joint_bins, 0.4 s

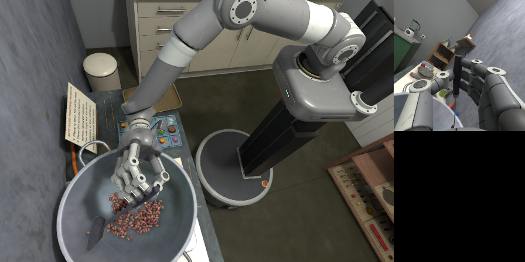R joints -5 68 8 83 -47 -113 120, 632 382 437, -6 97 22, 82 -7 56, 9, tips 0 -22 175, 30 11 178, 0 11 178, -30 10 177. Torso joints 955. Base. Camera 615 505 950, -21 -47 -86, -98 11 18

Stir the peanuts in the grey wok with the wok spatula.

126 126 126 133 129 129 121 0 128 128 128 128 128 128 128 128 128 128 128 128 128 128 128 128
